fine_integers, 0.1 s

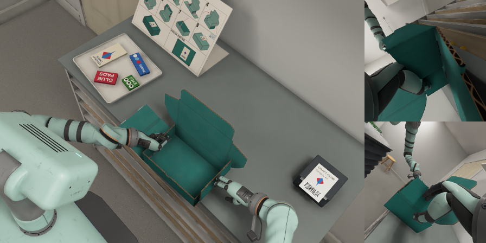R 454 -153 117, -2 49 -87, -4 87 50, 43, tips 13 11 105, 17 68 105, 4 67 105. L 484 129 52, 93 4 -37, -5 100 0, 0, tips 12 -34 103, 14 -43 105, 6 -38 53. Base. Camera 77 -314 1110, 39 36 -85, 72 -69 4
45372,-15334,11708,650,-30262,-8018,4348,1269,1127,10453,1747,6769,10543,355,6701,10522,48383,12891,5197,-503,19532,275,0,1150,-3420,10295,1407,-4259,10497,571,-3796,5264,0,0,0

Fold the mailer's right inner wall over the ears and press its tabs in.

45304,-12768,11650,640,-30255,-8065,4425,1281,1096,10456,1747,6788,10545,355,6850,10522,48476,13061,4474,-510,19449,377,0,1920,-6919,7897,2337,-658,7658,572,-3798,5254,18,2,-2
